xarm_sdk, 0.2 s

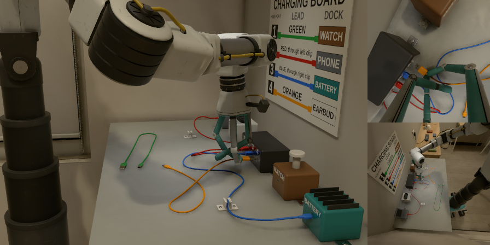R 471 -296 7, 12 -1 -99, -98 16 -12, 31, tips 0 53 154, 6 -2 168, -5 -3 168. Base. Camera -8 -1017 362, 40 88 -27, 91 -41 0
arm.set_servo_cartesian([470.8, -295.7, 7.5, -173.3, 0.4, -99.0])
arm.set_gripper_position(151)
arm.move_thumb(0.0, 53.5, 154.0)
arm.move_index(6.2, -2.0, 167.7)
arm.move_middle(-5.0, -3.1, 168.0)
base.move(0.0, 0.0, 0.0)

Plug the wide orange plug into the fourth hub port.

arm.set_servo_cartesian([474.7, -296.4, 7.2, -173.7, 0.5, -99.1])
arm.set_gripper_position(176)
arm.move_thumb(0.0, 53.6, 153.9)
arm.move_index(-9.3, -3.5, 159.1)
arm.move_middle(9.2, -3.5, 160.1)
base.move(0.1, -0.1, 0.0)
